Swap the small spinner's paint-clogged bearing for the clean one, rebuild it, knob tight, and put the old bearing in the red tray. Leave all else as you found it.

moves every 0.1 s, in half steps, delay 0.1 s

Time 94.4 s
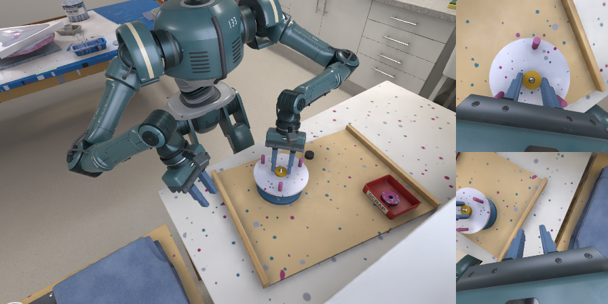C546 R481634341538591483459500409030e398622368 L532657380490593464404500528037e589611455

hold
L500488500
L501466501501500499500
L511448511506500497500
L527438526511498497500
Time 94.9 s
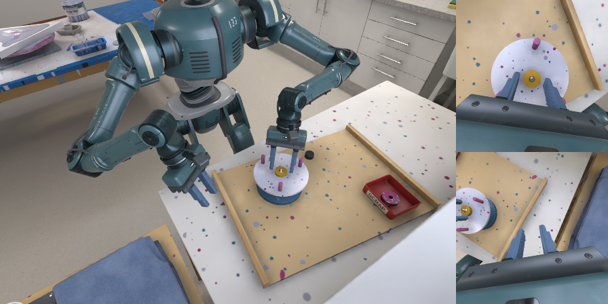C546 R481634341538591483459500409030e398622368 L532656380490593464404500527049e589610454

L547448546515498496500
L560474561518498495500
L569494570520498494500
L572500570520498494500
L572506570521498495500
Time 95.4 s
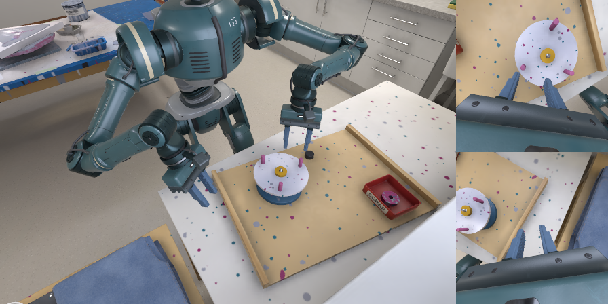C546 R481634341538591483459500409030e398622368 L546644394494597478403500526049e596602463

L569518570523496494500
L558540558520496494500
L540566542515498496500
L523572525513500496500
L510560510508500497500
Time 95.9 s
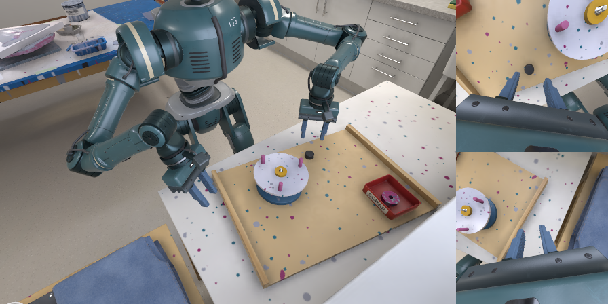C546 R481634341538591483459500409030e398622368 L562652411499600496403500523049e599601478

L501538501
L499516501
L500502500500500500500
hold
hold
